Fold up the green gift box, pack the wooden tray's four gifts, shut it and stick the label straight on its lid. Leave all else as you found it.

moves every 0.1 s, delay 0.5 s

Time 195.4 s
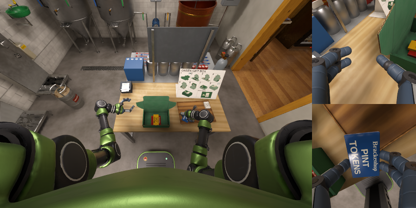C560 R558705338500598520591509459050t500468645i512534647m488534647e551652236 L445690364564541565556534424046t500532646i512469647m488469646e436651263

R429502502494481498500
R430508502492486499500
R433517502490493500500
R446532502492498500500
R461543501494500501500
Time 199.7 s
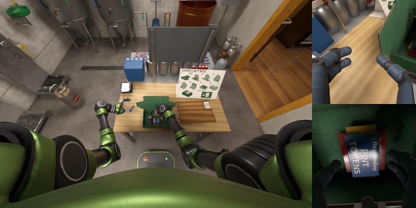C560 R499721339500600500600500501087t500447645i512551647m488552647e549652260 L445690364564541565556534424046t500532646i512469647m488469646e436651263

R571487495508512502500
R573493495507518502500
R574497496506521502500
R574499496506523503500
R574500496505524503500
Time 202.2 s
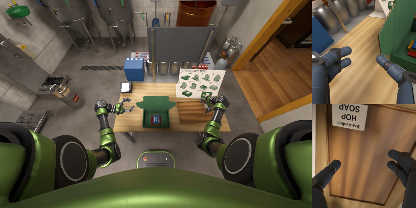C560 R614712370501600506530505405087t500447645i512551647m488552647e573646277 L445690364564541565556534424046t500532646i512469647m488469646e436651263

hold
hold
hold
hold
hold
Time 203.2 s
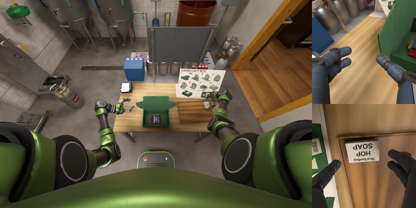C560 R628717381500600500510500400087t500447645i512551647m488552647e585633295 L445690364564541565556534424046t500532646i512469647m488469646e436651263

hold
R498505498
R496511498
R496517498
R498520499
R499520499
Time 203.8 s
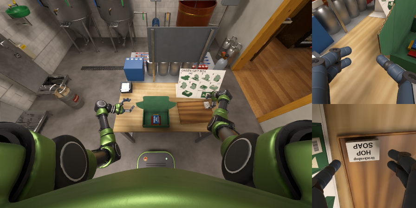C560 R628717381500600500510500400087t500447645i512551647m488552647e585634295 L445690363564541565556534424046t500532646i512469647m488469646e436651263

R499518499
R499512498
R499507498
hold
R499501498
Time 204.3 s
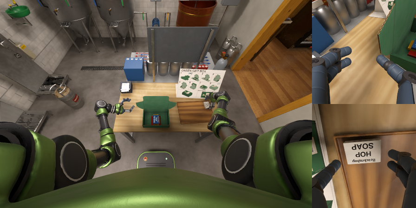C560 R627723381499600500510500400087t500447645i512551647m488552647e586631298 L445690364564541565556534424046t500532646i512469647m488469646e436651263

hold
hold
hold
Rt500505500i500495500m500496500
hold
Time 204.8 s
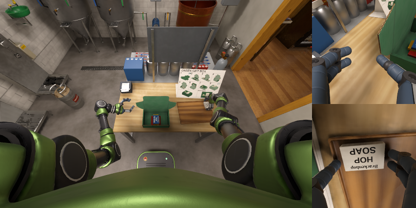C560 R627727381500600500510500400087t500448645i512551647m488552647e588629300 L445690364564541565556534424046t500532646i512469647m488469646e436651263

Rt500506500m500495500
Rt500506500i500495500m500495500
Ri500495500m500495500
Rt500506501i500495500m500495500
Rt500501500i500495500m500495500
Ri500500499m500500499
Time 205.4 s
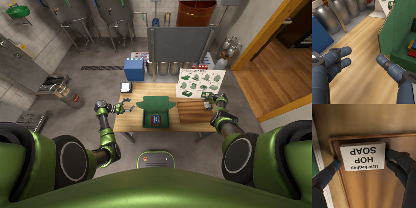C560 R627727382500600501510501400082t500449645i512548647m488549647e588629300 L445690364564541565556534424046t500532646i512469647m488469646e436651263

Rt500507500i500496500m500496500
Rt500515499i500491499m500492499
Rt500519498i500487499m500487499
Ri500486499
R500496499t500518498i500484499m500485499
R500493499
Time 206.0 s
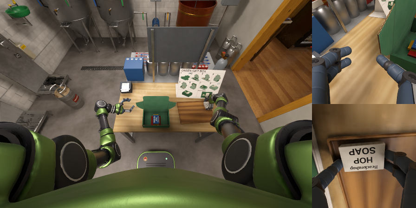C560 R627727381500600500510500400073t500454645i512543646m488543646e588628300 L445690363564541565556534424046t500532646i512469647m488469646e436651263

R496485496500499499500
R490474491501496499500
R483465485502493499500
R472463475503488499500
R460466465505483498500
R450474457506479498500
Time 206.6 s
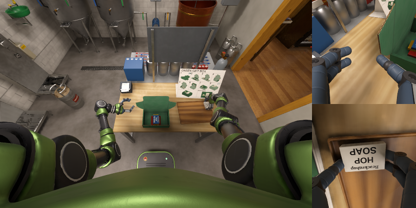C560 R627726381500600500510500400069t500456645i512543647m488543647e587630299 L445690363564541565556534424046t500532646i512469647m488469646e436651262

R445481454507477497500
R443486452507476498500
R443489452506475498500
R443489452506475498500
R443490452507475497500
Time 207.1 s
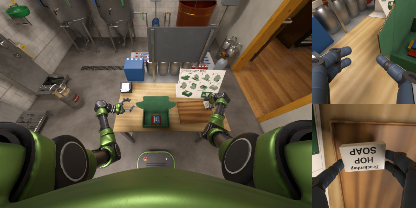C560 R618714373502600504524504403069t500456645i512543647m488543647e573645279 L445690363564541565556534424046t500532646i512469647m488469646e436651263

R443490452507475498500
R442490453507475498500
R441491460505475498500
R438493469502476498500
R433496482499476497500
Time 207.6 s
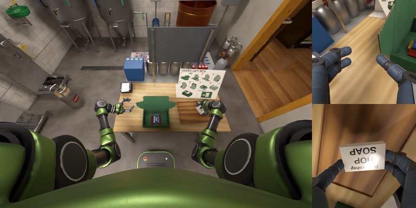C560 R597709356503599514552510415069t500456645i512543647m488543647e561652259 L445690364564541565556534424046t500532646i512469647m488469646e436651263

R430498493497476497500
R428500499495476497500
R427500502495476497500
R426500502495476497500
R426500503495476497500
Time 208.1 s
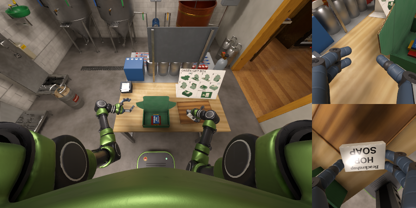C560 R571705339500597522580513442069t500456645i512543647m488543647e549652236 L445690364564541565556534424046t500532646i512469647m488469646e436651263

R426500502494476497500
R426501503494477498500
R426504503493481498500
R428510503492486499500
R433521502491491500500
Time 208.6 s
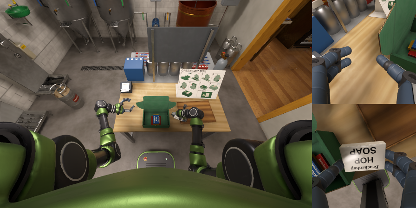C560 R544705338500599517595506468069t500456645i512543647m488543647e553652237 L445690364564541565556534424046t500532646i512469647m488469646e436651263

R442531502492496501500
R460532500
R479526500497500501500
R492516499
R499510499
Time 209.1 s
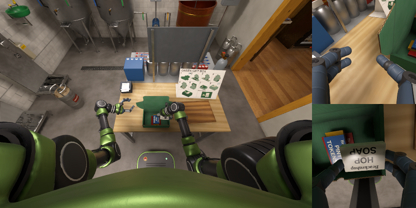C560 R511707339501600506600499498069t500456645i512543647m488543647e552653254 L445690364564541565556534424046t500532646i512469647m488469646e436651263

hold
R500502500
hold
R500499500
hold
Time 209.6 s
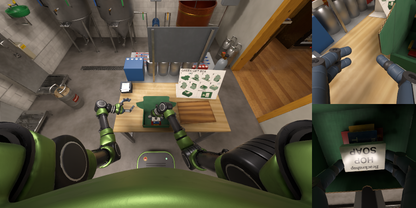C560 R499717339501600500600499501069t500456645i512543647m488543647e549652260 L445690364564541565556534424046t500532646i512469647m488469646e436651263

hold
hold
hold
R502500499
hold
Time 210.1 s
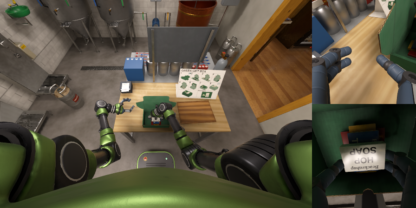C560 R499718339500600500600500501069t500456645i512543647m488543647e549652260 L445690364564541565556534424046t500532646i512469647m488469646e436651263

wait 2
Rt500514499i500488499m500488499
Rt500505500i500495500m500495500
Rt500499500i500501500m500501500
Rt500498500i500502500m500502500
Rt500497500i500503500m500503500
Rt500497500i500504500m500504500
Rt500492500i500508500m500508500
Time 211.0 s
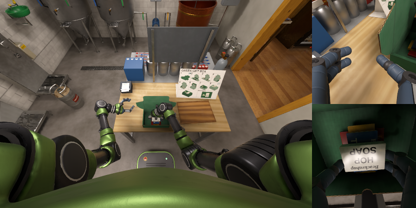C560 R499719339500600500600500501070t500456645i512543647m488543647e549652260 L445690364564541565556534424046t500532646i512469647m488469646e436651263

Ri500506500m500506500
Rt500496500m500504500
Rt500499500
hold
hold
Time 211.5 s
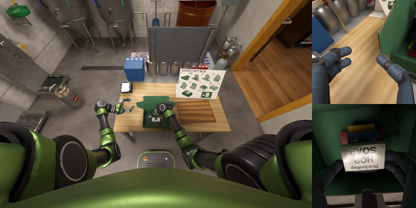C560 R499719339500600500600500501078t500452645i512547647m488547647e549652260 L445690364564541565556534424046t500532646i512469647m488469646e436651263

hold
hold
R500498499
R500492499
R501485499
R504478499
R508476499
R508481499
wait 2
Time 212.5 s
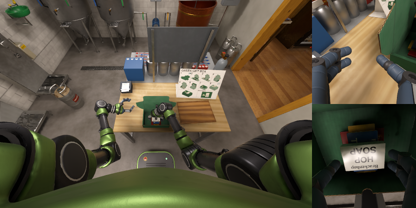C560 R499718339500600500600500501088t500447645i512552647m488552647e549652260 L445690364564541565556534424046t500532646i512469647m488469646e436651263

hold
hold
R516493496508494501500t500508500i500493500m500493500 L505500493502498500500
R531487492515488503500t500512500i500489500m500488500 L509500489503497500500
R544482488521483504500t500512500i500489500m500488500 L510500488503497500500
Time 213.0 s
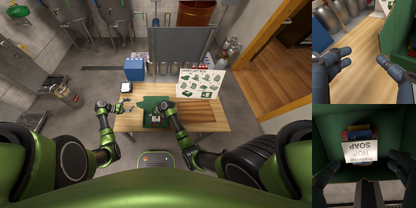C560 R501710339500600500600500501088t500447645i512552647m488552647e550652259 L445690364564541565556534424046t500532646i512469647m488469646e436651263

R548480486523481504500t500512500i500488500m500488500
R549480486524480504500t500512500i500488500m500488500
R548481487524480504500t500503500i500498500m500498500
R547482488523481504500t500508499i500494499m500494499
R546482489523481504500t500501500i500499500m500499500
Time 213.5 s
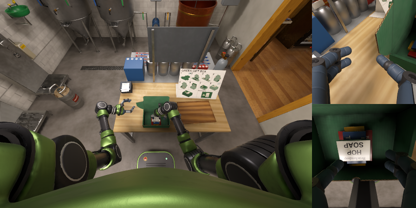C560 R509707338497599512599502511069t500457645i512543647m488542647e554653250 L447691361562540568558535426046t500532646i512469647m488469646e438652258

R545482495524481503500t500508499i500493499m500493499
R543484504524481503500t500500501i500497500m500498500
R539487518524481503500t500504500i500496500m500497500
R536490529524481504500t500498500i500500501m500501500
R535491537524481504500i500501500 L500500500
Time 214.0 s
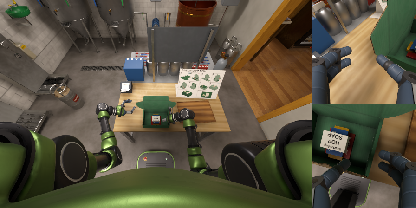C560 R528699334483589542592500539048t500468645i512533646m488533646e554651231 L447691361562539568558536427046t500532646i512469647m488469646e439652258

R534491539523481504500t500498500i500501500
R530491539523481504500
R523493538524481503500
R512495538524481503500
R502498536523482503500
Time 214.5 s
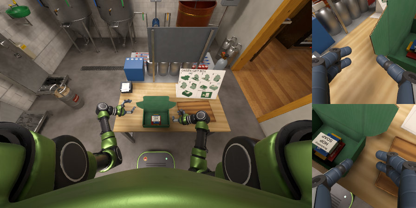C560 R542694340466572561580489558043t500470645i512530647m488530646e550651233 L447691361562539568558536427046t500532646i512469647m488469646e439652258

R497499526516487503500
hold
hold
hold
hold
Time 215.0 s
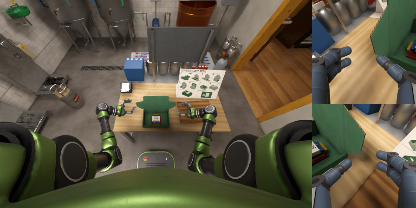C560 R551691358442545568562469572045t500469645i512530647m488531646e557652255 L447691361562539568558536427046t500532646i512469647m488469646e438652258

hold
hold
hold
R499500500
hold
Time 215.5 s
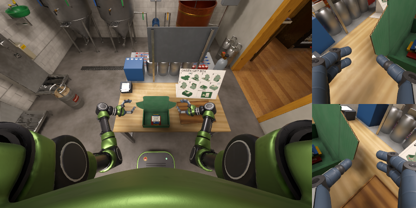C560 R550690361437539568558464574045t500469645i512530647m488531646e559652259 L447691361562539568558536427046t500532646i512469647m488469646e438652258

hold
R500500499
hold
hold
hold
R497500499t500505500i500495500m500496500 L504500499t500495500i500505500m500504500
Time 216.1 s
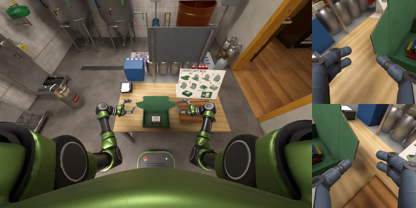C560 R550691361438539568558464574045t500469645i512530647m488531646e559652259 L447691361562539568558536427046t500532646i512469647m488469646e438652258

R492501498500499500500 L509502499500501500500
R487503498i500495500m500496500 L515504499t500495500i500505500m500504500
R483505498499498500500t500504500i500495500m500496500 L518505499499502500500t500495500i500505500m500504500
R481506499499498500500t500504500i500495500m500496500 L520505500499502500500t500495500i500505500m500504500
R479505499499498500500t500504500i500495500m500496500 L520505500499502500500t500495500i500505500m500504500
R480505499499498500500t500504500i500495500m500496500 L519505499499502500500t500495500i500505500m500504500
R482504499499498500500t500504500i500495500m500496500 L517504499499502500500t500495500i500505500m500504500
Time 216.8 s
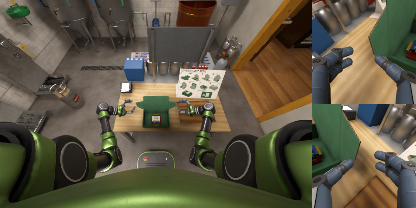C560 R548691361437539567557464574036t500473645i512526647m488527646e559652258 L449691361562539568558536427037t500527646i512474647m488472646e439652257

R487503499t500504500i500495500m500496500 L514503499t500495500i500505500m500504500
R491502499499499500500t500504500i500495500m500496500 L510502499t500495500i500505500m500504500
R494501499t500504500i500495500m500496500 L506501499t500495500i500505500m500504500
R496500498500500499500t500504500i500495500m500496500 L503500499t500495500i500505500m500504500
R497500496500503496500t500504500i500495500m500496500 L502500496499497504500t500495500i500505500m500504500
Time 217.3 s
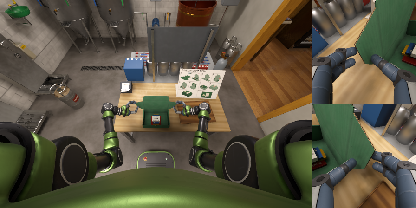C560 R541694361435540565555466576026t500478645i512520647m488522646e558652258 L457694361564540566556535425025t500521646i512480647m488477646e440652257

R498499492499508492500t500504500i500495500m500496500 L503499492498492507500t500495500i500505500m500504501
R496499487497514490500t500504500i500497499m500496500 L504499487497485510500t500495500i500505500m500504501
R495499482495520489500t500504500i500500499m500496500 L506499482495480511500t500500499i500501500m500505500
R493499480494524491500t500504500m500496500 L507499480494476509500m500506499
R492499480493526494500t500504500i500501500m500501500 L509500480494474506500t500496498i500504498m500503498
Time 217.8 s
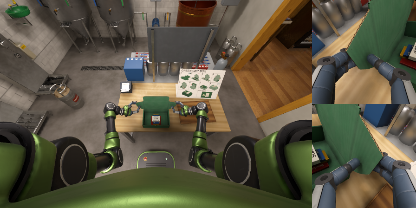C560 R537695361435541564555466577014t500484645i512513647m488517646e557652258 L460695361564541565555534424011t500513646i512487647m488483646e440652257

R491500480493527497500t500501500i500498500m500497499 L510500480494473503500t500491497i500507497m500506497
R489501481494527501500t500505497i500493498m500492497 L511501481494473499500t500487495i500511496m500510496
R488503482496527505500t500508496i500488496m500486495 L512502482495473494500m500513495
R487504483498526510500t500508496 L513503484498474490500
R486504484500525513500t500507497m500487495 L514504485500475487500i500510496m500513495
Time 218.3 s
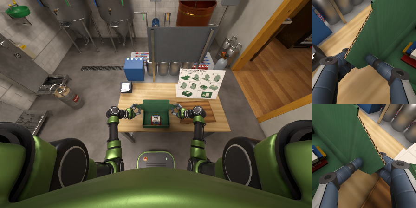C560 R536695356461554575568462562006t500490645i512512646m488514647e552652240 L462695356538554575569538438005t500510645i512490647m488487647e445652240

R485505485501524515500 L515505486502476485500t500492497
R485506488504523516500i500491496m500490496 L515506488505477483500
R485506491508521518500t500507497 L515506491508479483500
R486506492511520518500i500490496m500493497 L514506493511480483500i500511495m500509496
R486507493512519517500 L514507494512482483500
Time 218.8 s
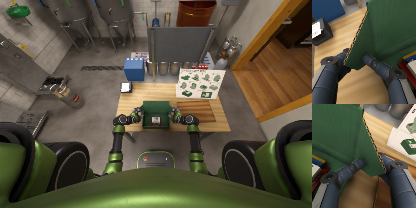C560 R532696350485557581588470538000t500494643i512509646m488512646e553650227 L465696350514557581588530463000t500505644i512491647m488487647e444650227

R490508493512514514500 L510508494512486486500
R493509493512509510500 L507509494512491490500
R496510493512506507500m500495499 L504510494512494493500m500506498
R497512493512503505500 L503512494512496495500
R498514493513501504500 L502514494514499497500
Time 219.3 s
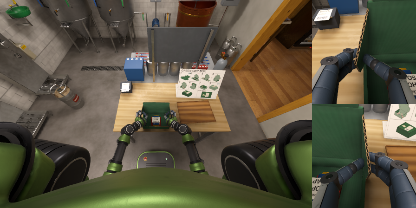C559 R527697346499548588599491506000t500493644i512509646m488509645e559647217 L471697346500548588599510495000t500506644i512491647m488490645e438647217

R499515493515500502500 L501515494516500498500
R500516494518499501500 L499515494518501499500
R501519494522498500500 L498518494521502500500
R503521494524498499500 L497520494524502501500
R504516496519499499500 L497515496519501502500
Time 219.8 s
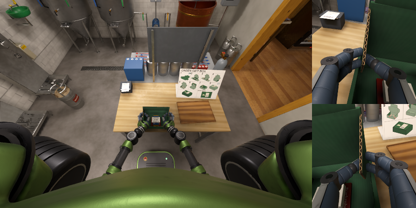C559 R524700344504533594600504495000t500493644i512509646m488509645e565646216 L474700343495533594600496506000t500506644i512491646m488490645e432647216

hold
L499502501505500501500
hold
hold
hold
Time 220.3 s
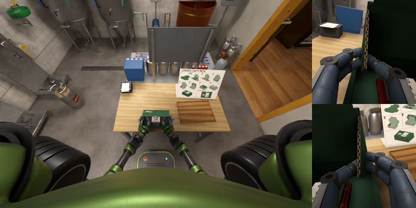C559 R524706340500506600600507499000t500493644i512509646m488509645e564648221 L474707340498507600600493502000t500506644i512491646m488491645e434648221

R501504500501499498500t500514493i500486494m500490496 L500501500t500495498i500506498m500503499
R502506499503498496500t500518490i500483491m500487494 L500503498t500501500i500501500m500501500
R503508499504498494500t500519490i500482491m500486494 L500504497t500502500i500498500m500498500
R504509499505498494500 L500503495t500503500i500497500m500497500
R503510499504498495500t500518490i500482491 L501501489t500503500i500496500m500496500
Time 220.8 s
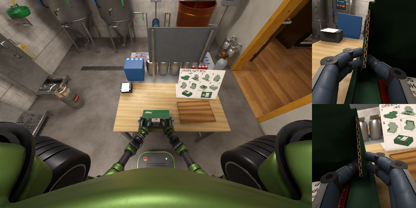C559 R525707340501500600600506499000t500493644i512508646m488509645e562649224 L473708340498500600600494502000t500506644i512491646m488490645e435650225

R502510500m500485493 L501498481499500500500t500510500i500493500m500492500
L499493471495502503500t500518500i500483499m500482499
L497489464490504506500t500525500i500477499m500473499
R501504501 L496487468487505509500t500527501i500474500m500472501
L495486477485505511500t500524500i500478500m500479500
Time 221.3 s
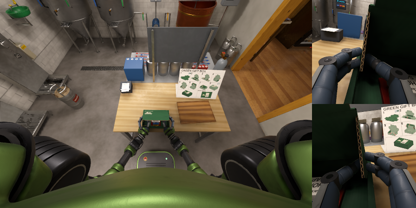C559 R525709339498495600600500502000t500494644i512508645m488508645e560650226 L473709338498500600600494502006t500509645i512487647m488486646e435650225

L495486485484505511500t500515500m500491500
L494486488483505512500m500497500
L494486489483505511500
L494485489482504511500
L495484489481502511500
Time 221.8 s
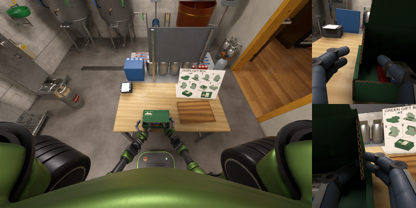C559 R526710339497493600600499503000t500494644i512508645m488508645e559650228 L473706327502511599600501498061t500538646i512462647m488458647e429645214

L498480488480500510500
L499476489479498508500
L502471489478496508500
L505467489476494508500
L509462489474492509500
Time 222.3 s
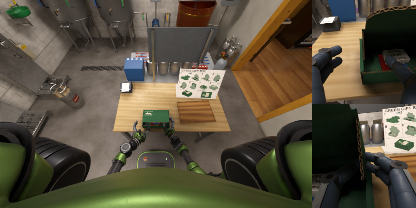C559 R526710339497493600600499503000t500494644i512507645m488508645e559650228 L471700322506534594598515488079t500548645i512452646m488452647e429638200

L518454492473489509500
L527448495472486509500
L538447501473484509500
L546451507474484509500
L554460515476485508500
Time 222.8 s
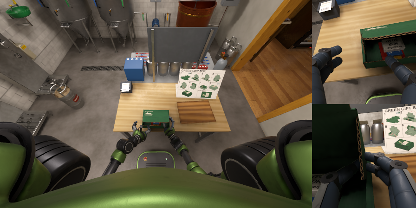C559 R526710339497493600600499503000t500494644i512508645m488508645e559650228 L473690316499562579596522484080t500549645i512452646m488452647e422635198

L558470523478485507500
L552491533482484504500
L540511538488483502500
L523523526493486500500
L510524507498492500500
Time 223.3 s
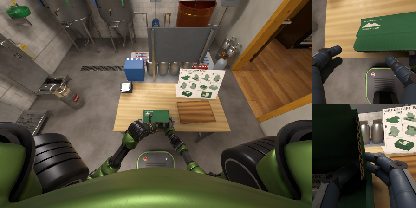C559 R526710339497493600600499503000t500494644i512508645m488508645e559650228 L485671315478584549595529492080t500549645i512452646m488452647e424648225

L503521490502497499500
L500520482506500499500
L499521481510500499500
L499523483514500500500
L499526486518500500500
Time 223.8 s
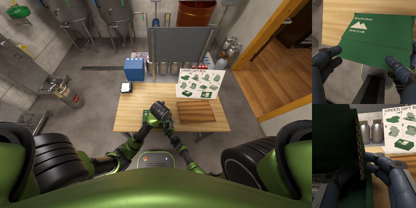C560 R525710339497493600600499503000t500493644i512507645m488508645e559650227 L502672325465591525594534508080t500549645i512452646m488452647e450652254

L499529489521501500500t500501500
L499533493524501500500
L498534498525501500500t500503500
L498533504526501500500
L499530510525501501500t500503501
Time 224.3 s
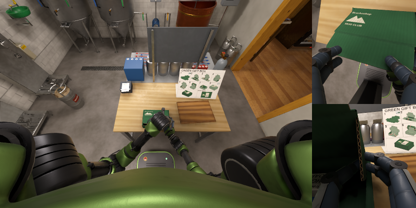C559 R526711339497493600600499503000t500493644i512507645m488508645e559650228 L502679320466587535594532512079t500548645i512452646m488452647e443653247

L500525514523501501500t500503501
L501519515519501501500
L500507506510500500500
L500495497499500500500t500504500
L499483491490499500500
